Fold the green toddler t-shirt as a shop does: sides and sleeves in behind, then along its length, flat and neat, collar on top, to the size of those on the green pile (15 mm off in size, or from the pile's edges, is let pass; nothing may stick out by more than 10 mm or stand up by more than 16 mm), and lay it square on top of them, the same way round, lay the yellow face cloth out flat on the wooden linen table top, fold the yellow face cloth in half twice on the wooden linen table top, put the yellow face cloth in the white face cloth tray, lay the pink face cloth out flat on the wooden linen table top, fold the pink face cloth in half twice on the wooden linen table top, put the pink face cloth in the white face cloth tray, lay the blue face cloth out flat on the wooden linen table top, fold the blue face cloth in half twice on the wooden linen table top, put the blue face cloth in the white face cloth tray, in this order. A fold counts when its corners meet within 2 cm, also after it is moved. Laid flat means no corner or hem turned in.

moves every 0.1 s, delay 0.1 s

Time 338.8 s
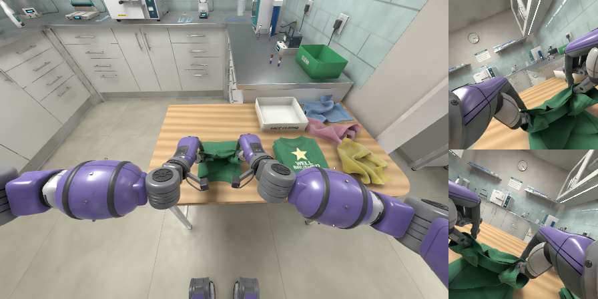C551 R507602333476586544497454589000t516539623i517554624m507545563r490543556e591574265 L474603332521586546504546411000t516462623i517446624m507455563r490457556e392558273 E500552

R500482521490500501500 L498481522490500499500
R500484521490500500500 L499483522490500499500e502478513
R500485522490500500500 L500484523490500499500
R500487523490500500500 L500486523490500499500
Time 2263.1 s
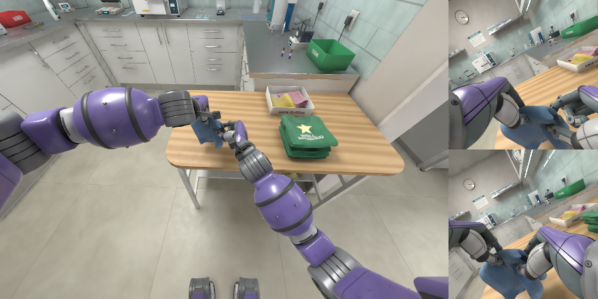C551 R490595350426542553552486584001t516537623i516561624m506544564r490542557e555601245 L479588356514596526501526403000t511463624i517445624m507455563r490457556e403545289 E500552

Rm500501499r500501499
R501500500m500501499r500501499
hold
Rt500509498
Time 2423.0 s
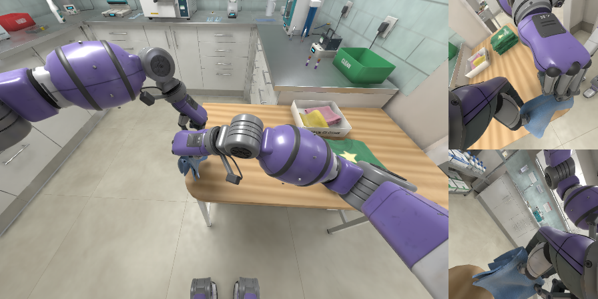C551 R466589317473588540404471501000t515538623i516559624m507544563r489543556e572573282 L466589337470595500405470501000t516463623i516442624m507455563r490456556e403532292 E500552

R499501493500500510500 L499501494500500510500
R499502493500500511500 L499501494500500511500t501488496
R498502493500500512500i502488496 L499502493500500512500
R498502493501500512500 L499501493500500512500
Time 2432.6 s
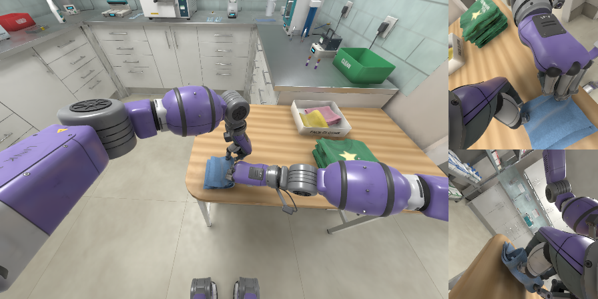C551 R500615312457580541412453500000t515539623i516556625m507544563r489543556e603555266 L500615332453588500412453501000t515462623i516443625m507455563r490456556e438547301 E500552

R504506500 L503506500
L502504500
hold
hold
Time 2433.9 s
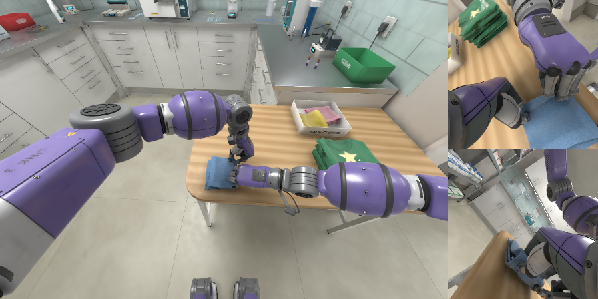C551 R503618311457581541412453500000t515536624i516558625m506543568r490541560e604554266 L503618332453588500412453501000t515464624i516442625m507456567r490459561e441549301 E500552

R502501500t501496500i500502500m500499503r500500503 L502501500i499497500m500500502
R502501500t501496500i500504500m500500502 L502501500t500505500i500496500m500500501
R502501500 L503501500t500502500i500498500
R503501500t500496500i500504500 L503501500t500503500i500496499
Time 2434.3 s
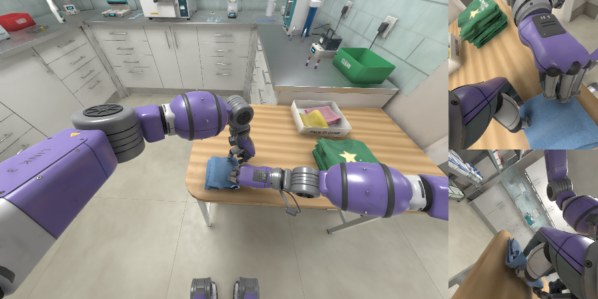C551 R504618311457581541412453500009t515529624i516564626m506543574r490540566e604554266 L504618332453588500412453501011t515472624i515436626m507457574r490460566e442550301 E500552

R503501501t500498500 L503501500t500501500i499498500
R504498500t500497500i500503500 L503498500t500502500i499497500
R504495500i499502500 L504495500t500502500i500498500
R505494500i499502500 L506493500
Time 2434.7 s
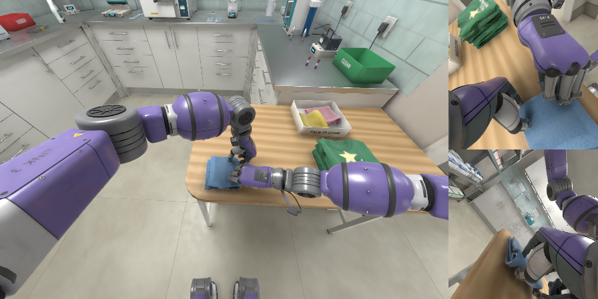C551 R505618312457581541412453500013t515527624i516567626m506544574r490540566e605553266 L505618332453588500412453501014t515473624i515433626m507457574r490460566e443550301 E500552

R506494500t500498500 L506493500t500502500i500498500
R506494500 L506494500
R505492500t500499500i500501500 L505493500i500499500
R503489500 L504490500
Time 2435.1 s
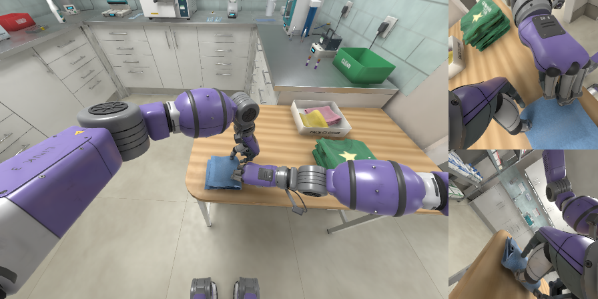C551 R508616312457581541412453500016t515524624i515568626m506544574r490540566e606549265 L508615332453588500412453501017t515475624i515431625m507457574r490460566e445548302 E500552

R502486500 L502485500e500489503
R501483500 L501483500
R500482499 L500482500
R501483500 L500483500
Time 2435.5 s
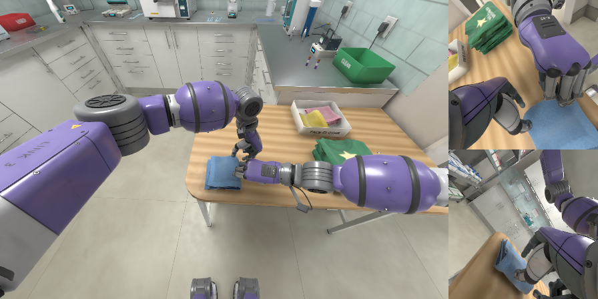C551 R508610312457581541412453500017t515524624i515569626m506544574r490540566e608546265 L509610332453588500412453501017t515476624i515431625m507457574r490460566e445545302 E500552

R501484500 L501484500
R500490500 L501490500
hold
R500500500
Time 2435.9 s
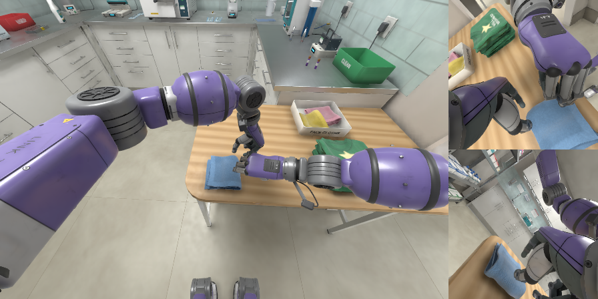C551 R509604311457581541412453500017t515524624i515569626m506544574r490540566e609541264 L509604332453588500412453501017t515476624i515431625m507457574r490460566e444542303 E500552

hold
L499500500
R501498500499502499500 L494497500500499498500
R502496499498504498500 L488493501499497495500
R502494499497506498500 L484491501499496493500
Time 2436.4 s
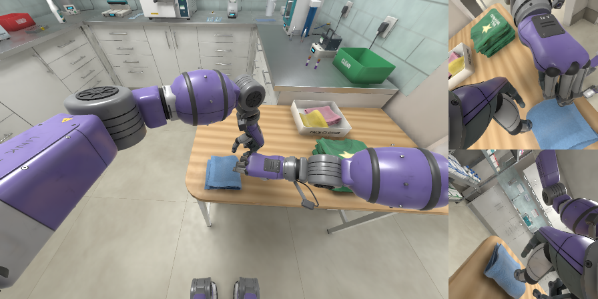C551 R509604311459581541411454502017t515524624i515569626m506544574r490540566e609542263 L507603332455589500411455500017t515476624i515431625m507457574r490460566e440542303 E500552

R503493498496506498500 L481490500499495492500
R504492498496507497500 L479489500499495491500
R504492498496508496500 L477489500499494490500
R504492499495509496500 L475490498499494489500e460500489
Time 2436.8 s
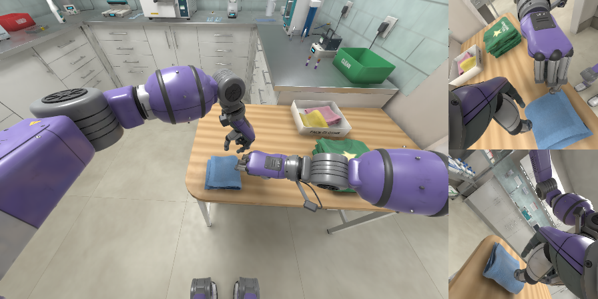C551 R510601311464584540410457511017t515524624i515569626m506544574r490540566e611543260 L501600332464593496407464495017t515476624i515431625m507457574r490460566e430542301 E500552

R504492499495509497500 L474490497499493488500
R504492499495510496500 L473490497499493488500
R504493499494511496500 L472491496499493487500
R504493500494511496500 L472493495499492487500
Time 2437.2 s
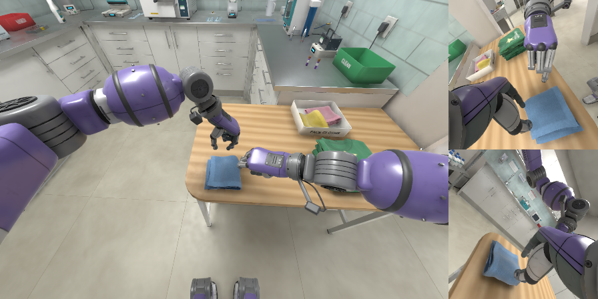C551 R512598310474589538411463526017t515524624i515569626m506544574r490540566e612545257 L491596331480598493403480486017t515476624i515431625m507457574r490460566e414543296 E500552

R503495500494511496500 L472495495499492487500
R502496500494511495500 L472498493500492487500
R502497500494511496500 L473499492502492488500
R503498500494511498500 L473501490504491489500
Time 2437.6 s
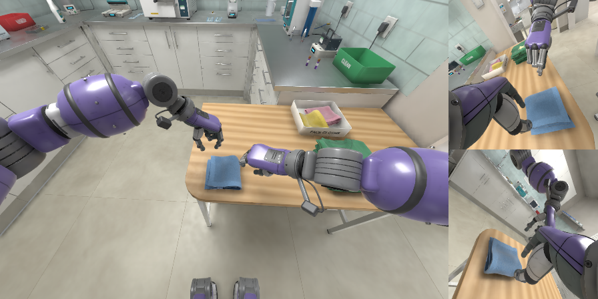C551 R514596310487594532415473545017t515524624i515569626m506544574r490540566e611547258 L479593328502600492403500474017t515476624i515431625m507457574r490460566e394547281 E500552

R502499500495511502500 L474502489506490490500
R503501501495511503500 L474503487507490490500
R503501502496511504500 L475503486507490490500
R503500502496511504500 L476504486507491491500
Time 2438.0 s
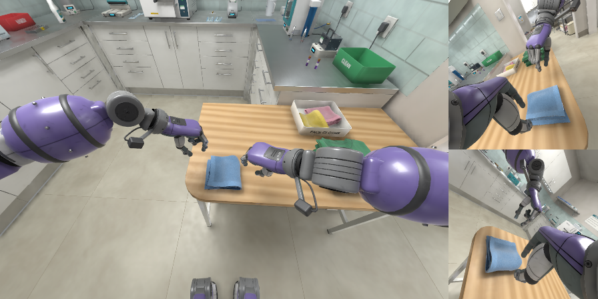C551 R516596310489596527423475559017t515524624i515569626m506544574r490540566e610549258 L469594324517599502409517462017t515476624i515431625m507457574r490460566e381547265 E500552

R503500503496510504500 L478505486506492492500
R503501503496510503500 L479505485506492492500
R502502504497509503500 L481505485506492493500
R501502503497508503500 L483506486505493494500
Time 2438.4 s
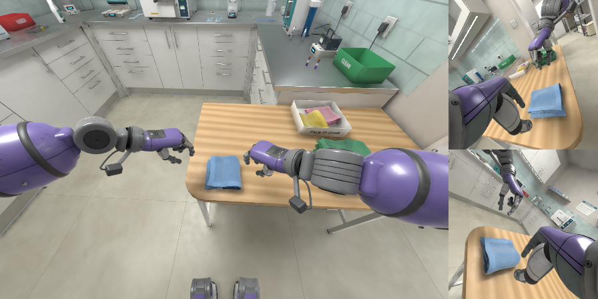C551 R517596311488596524433475570017t515524624i515569626m506544574r490540566e610550258 L462595319526596512416529454017t515476624i515431625m507457574r490460566e375545254 E500552

R501502503497508503500 L485507487504494494500
R502501503498507502500 L488507489504495494500
R501501503498505502500 L490506491504496495500
R501501501498503501500 L493504494502497497500
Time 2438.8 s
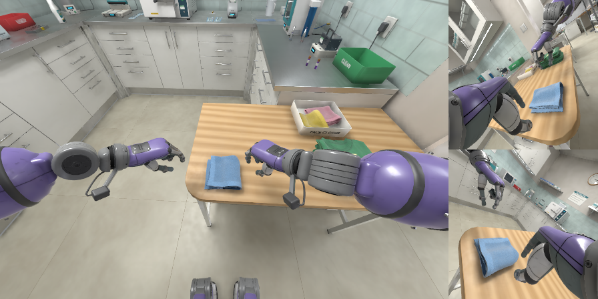C551 R517597312486597521442475578017t515524624i515569626m506544574r490540566e609552258 L456598314533592521423539449017t515476624i515431625m507457574r490460566e371540243 E500552

L497501498
hold
hold
hold
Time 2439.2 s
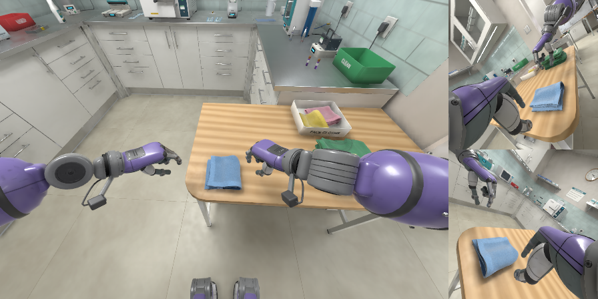C551 R517597312486597520445476580017t515524624i515569626m506544574r490540566e609552258 L454598312535591524426542448017t515476624i515431625m507457574r490460566e370539241 E500552

hold
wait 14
R500497506 L502497505t501499500
R501493512500499500500t500501500i500499500 L503493510499499500500t501500500
R502489518 L505489516498497500500t500495499i500504499r500500499
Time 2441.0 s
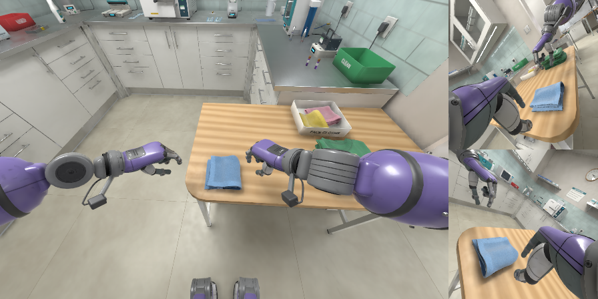C551 R517596314486597520445476580017t515524624i515569626m506544574r490540566e609552259 L455598314535591524426542448017t515475624i515431625m507457574r490460566e370540242 E500552

R503487521501499500500i500498500 L505486519497497500500t500499500i500501500r500500501
R503486524500498500500i500499500 L506485521497497500500t500497500i500503500r499500500
R503484526500498500500 L507483522497496500500t500501501i500500501r500500501e505501518
R504483527500498500500t500501500 L508483524497496500500t500497500i500503500r500500499
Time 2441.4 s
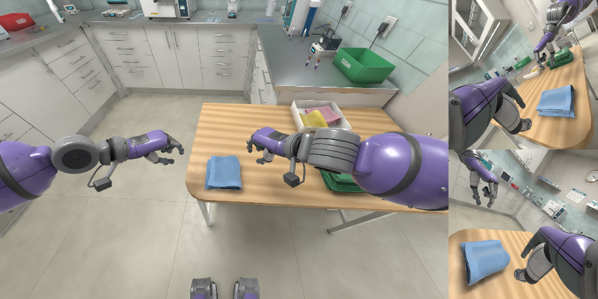C551 R518592321486597520443476578015t515525624i515568626m506544574r490540566e608549262 L456593320534591522428540444014t515473624i515432625m507457574r490460566e372541246 E500552

R504483528500498500500t500502500i500499500 L508482525497496499500t500501500i499500500r501500500
R504483529500498500500t500504499i500495499m500500499 L508482525497497499500
R504483529500498500500t500501500i500499500m501500500 L507482525497496500500t500501500i499500500
R504483528m500500501 L507482524497496500500i500501500r499500500
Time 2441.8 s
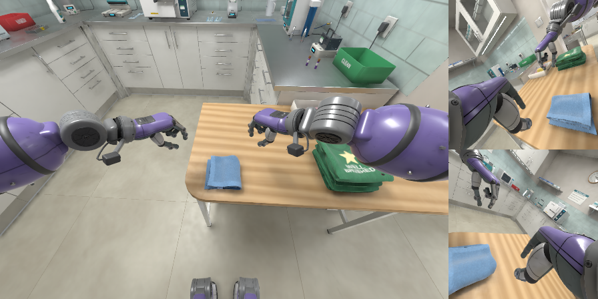C551 R520585332485597519441476577013t515527624i516566625m506544574r490540566e607546267 L460586330534592519431538438013t515473624i515433625m507457574r491460566e374542254 E500552

R504483526501498500500t500500501i500501500m500500501 L507482523497496500500
R503485525t500503500i500495499m500500499 L507483522498497500500t500495499i501505499r500500499
R503487522500499500500t500501500i500499500m500500499 L506487519498497500500t500500501i500501500r500500501
R502489519500499500500e494492510 L506489517498497499500t500496499i500504499r500500499
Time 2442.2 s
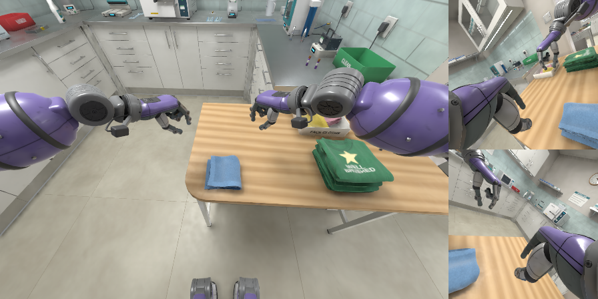C551 R521578344485597519439476575010t515529624i516564625m506543574r490540566e603542273 L463578340533593517435535433010t515471624i515436625m507457574r490460565e379543264 E500552

R502490515m500500501 L504490514t500501500i500498500r500500501
R501494509 L502494508499499500500
hold
hold
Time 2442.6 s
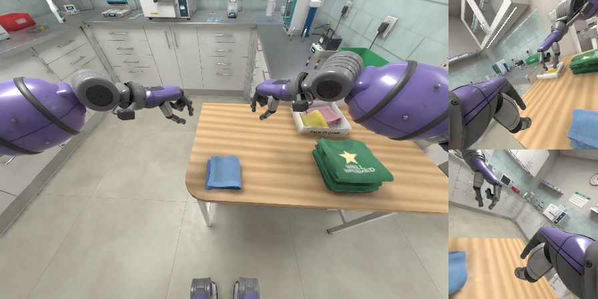C551 R522575349485597519438476575011t515528624i516565625m507543574r490540566e602541275 L464575345533593516436534431010t515471624i515436625m507457574r490460566e381543267 E500552

hold
B500499500
B500497500
B501494500
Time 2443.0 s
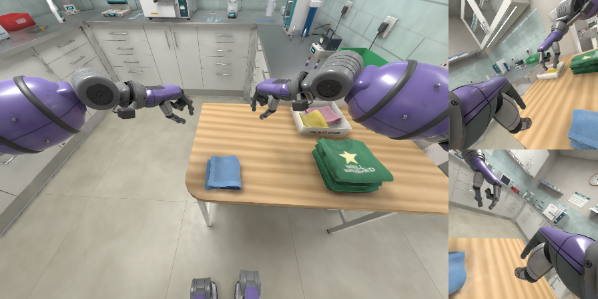C551 R522574350485597519438476575011t515528624i516565625m507543574r490540566e602541275 L464575345533593516437534431011t515472624i515435625m507457574r490460566e382543268 E500552

B502491500
B502487500
B503484500
B503481500
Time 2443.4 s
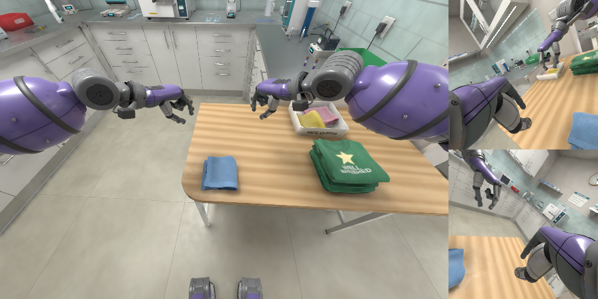C551 R522574350485597519438476575011t515528624i516565625m507543574r490540566e602541275 L464575345533593516437534431011t515472624i515435625m507457574r490460566e381543267 E500552

B503478500
B504475500
B505473500
B505471500
